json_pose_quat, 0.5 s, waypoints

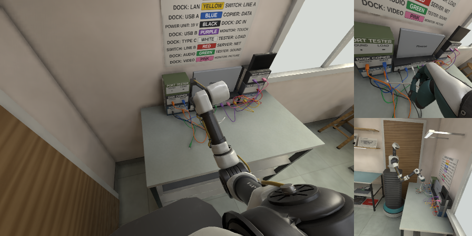R 523 -356 1007, 23 19 -96, 64 -77 1, 0, tips 18 41 105, 20 48 106, 6 45 63, -10 43 56, -22 42 51. Base. Head -21 47. Camera 72 -33 1498, 63 -25 -74, -37 -93 0
{"arm": {"position": [0.523, -0.356, 1.007], "rotation": [0.048, -0.929, -0.339, -0.142], "gripper": 0.000, "thumb": [0.018, 0.041, 0.105], "index": [0.020, 0.048, 0.106], "middle": [0.006, 0.045, 0.063], "ring": [-0.010, 0.043, 0.056], "little": [-0.022, 0.042, 0.051]}, "base": [0.000, 0.000, 0.000], "head": [-0.375, 0.813]}

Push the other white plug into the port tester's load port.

{"arm": {"position": [0.490, -0.411, 1.009], "rotation": [0.045, -0.940, -0.307, -0.143], "thumb": [0.021, 0.061, 0.092], "index": [0.024, 0.030, 0.092], "ring": [-0.011, 0.043, 0.056], "little": [-0.021, 0.041, 0.051]}, "head": [-0.377, 0.813]}
